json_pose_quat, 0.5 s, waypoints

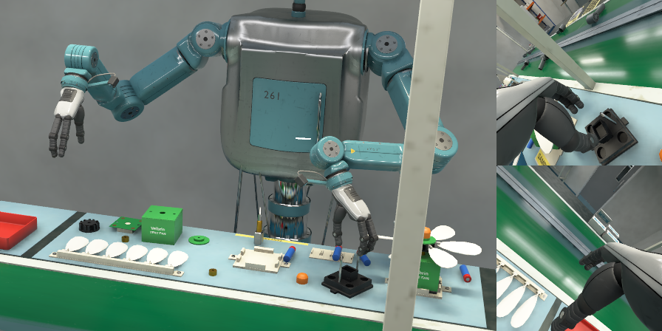R 448 -473 272, 0 0 -100, 100 0 0, 96, tips 15 -12 123, 21 106 124, 4 106 125. L 437 223 108, 0 0 -100, -54 -84 0, 51, tips 15 -14 124, 21 -80 125, 4 -80 125. Base. Camera 2046 339 810, -93 -21 -31, -24 97 5
{"right": {"position": [0.448, -0.473, 0.272], "rotation": [0.000, 0.707, 0.707, 0.000], "gripper": 0.096, "thumb": [0.015, -0.012, 0.123], "index": [0.021, 0.106, 0.124], "middle": [0.004, 0.106, 0.125]}, "left": {"position": [0.437, 0.223, 0.108], "rotation": [0.002, -0.960, 0.279, -0.001], "gripper": 0.051, "thumb": [0.015, -0.014, 0.124], "index": [0.021, -0.080, 0.125], "middle": [0.004, -0.080, 0.125]}, "base": [0.000, 0.000, 0.000]}

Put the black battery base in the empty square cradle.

{"left": {"position": [0.437, 0.223, 0.078], "rotation": [0.001, -0.960, 0.280, -0.001], "gripper": 0.053, "thumb": [0.015, -0.013, 0.124], "index": [0.021, -0.080, 0.126]}}
